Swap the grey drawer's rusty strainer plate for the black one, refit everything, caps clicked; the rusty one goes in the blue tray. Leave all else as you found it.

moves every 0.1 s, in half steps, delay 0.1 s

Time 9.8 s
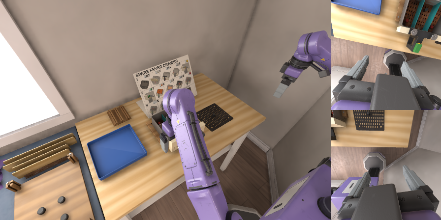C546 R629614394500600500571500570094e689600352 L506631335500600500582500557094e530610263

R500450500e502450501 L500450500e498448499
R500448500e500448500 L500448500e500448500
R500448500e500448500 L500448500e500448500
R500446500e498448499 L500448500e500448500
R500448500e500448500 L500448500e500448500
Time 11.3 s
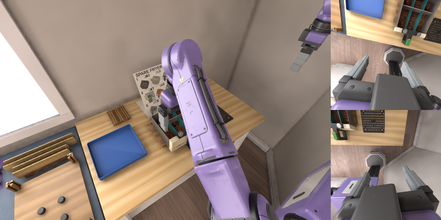C546 R628582394500600500571500570094e689568352 L506599335500600500582500557094e530578262

L500490500e496488498
hold
hold
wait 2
B500500506
B500500517
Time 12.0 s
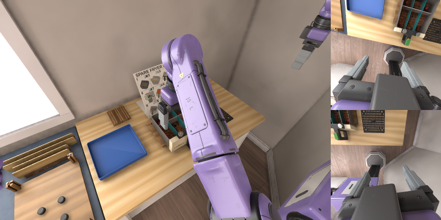C546 R628581394500600500571500570094e690565353 L506597335500600500582500557094e529575261

B500500532
R496498498500498500500 L496500495 B500500546
R495498497 B500500558
L497500494 B500500567
R497498496 B500500572
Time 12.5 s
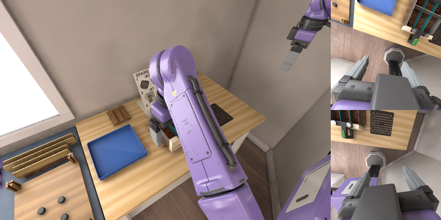C546 R610581392500600500559500581094e675565361 L498597314500600500573500569094e533575242

B500500575
B500500574
B500500571
B500500565
B500500557
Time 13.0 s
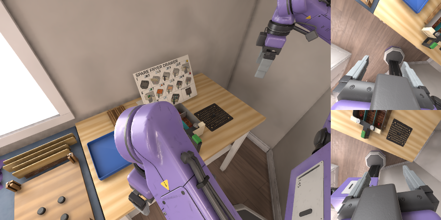C546 R579580379500600500535500594094e650565368 L492597275500600500551500586094e545575215

B500500545
B500500531
R503500504 L502498505 B500500517
R503500506 B503500505
B512500499
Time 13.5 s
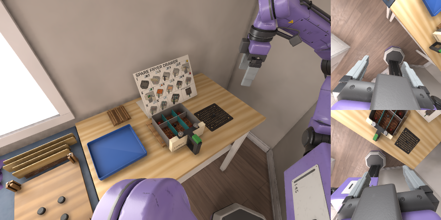C546 R566580371500600500523500597094e640565369 L493597257500600500540500592094e551575207

B525500499
B539500499
L486508504 B549500500
B557500500
B562500500
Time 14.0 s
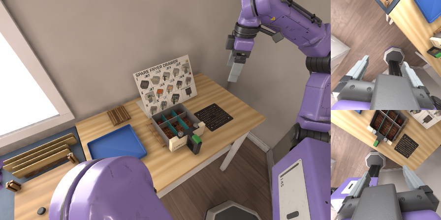C546 R550580379500600500523500597094e621565378 L477597265500600500540500591094e531575215

B564500500
R503500499 B561500500
B556500500
B549500500
B539500500
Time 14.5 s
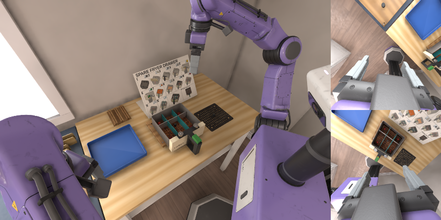C546 R520581392500600500523500597094e593565390 L447597278500600500540500591094e503575228

B527500500
B513500500
hold
B500500500
B502500500
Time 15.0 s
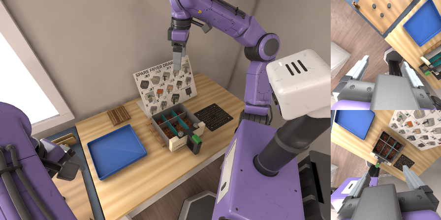C546 R511581396500600500523500597094e586565393 L438597282500600500540500591094e496575231

B504500500
B505500500
B505500500
B506500500
B507500500
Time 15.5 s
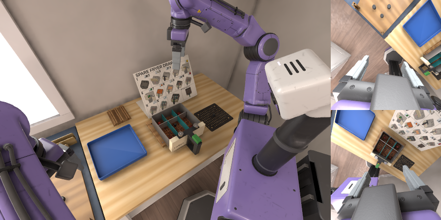C546 R509581397500600500523500597094e584565394 L436597283500600500540500591094e494575232

B508500500
B508500500
B509500500
B510500500
B510500500
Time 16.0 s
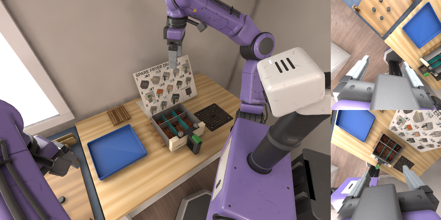C546 R505580399500600500523500597094e579565396 L432597285500600500540500591094e490575234

B510500500
B511500500
B511500500
B511500500
B511500500
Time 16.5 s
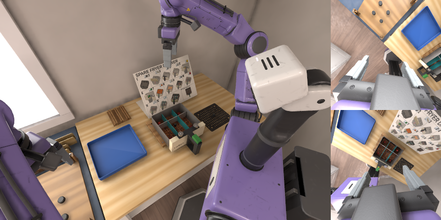C546 R500580401500600500523500597094e574565399 L427597287500600500540500591094e484575236

B511500500
B510500500
B510500500
B510500500
B509500500
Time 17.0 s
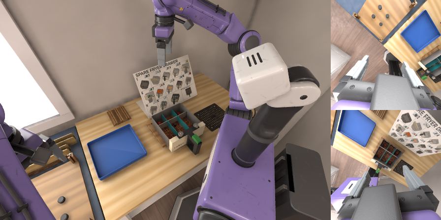C546 R496580403500600500523500597094e570565400 L422597289500600500540500591094e480575238

B508500500
B507500500
B507500500
B506500500
B505500500
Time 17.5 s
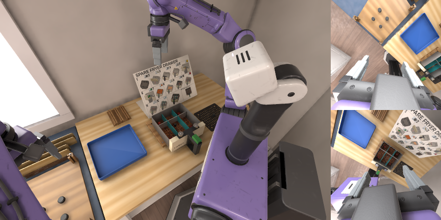C546 R492580405500600500523500597094e565565402 L418597291500600500540500591094e476575240

B504500500
hold
B502500500
hold
hold
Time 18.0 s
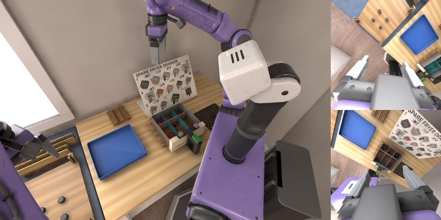C546 R490580405500600500523500597094e564565403 L417597292500600500540500591094e474575241

hold
B501500500
hold
B502500500
B503500500
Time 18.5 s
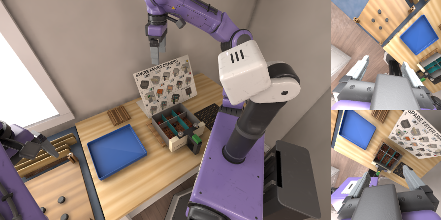C546 R490580406500600500523500597094e564565403 L416597292500600500540500591094e474575241

B503500500
B503500500
B504500500
B504500500
B504500500
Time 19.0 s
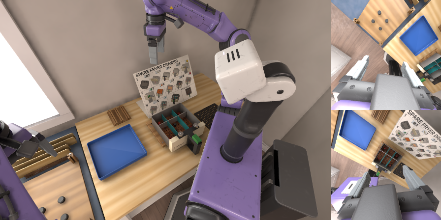C546 R488580406500600500523500597094e562565404 L415597292500600500540500591094e473575241

B504500500
B505500500
B505500500
B505500500
B505500500
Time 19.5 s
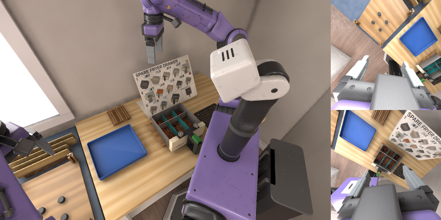C546 R486580407500600500523500597094e560565405 L412597293500600500540500591094e470575243

B506500500
B506500500
B498500500
hold
hold
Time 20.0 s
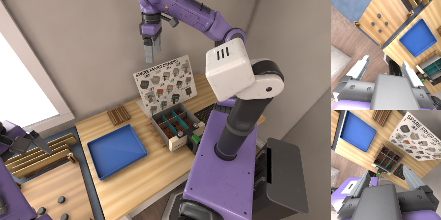C546 R484581408500600500523500597094e559565405 L411597294500600500540500591094e469575243

hold
hold
hold
hold
hold
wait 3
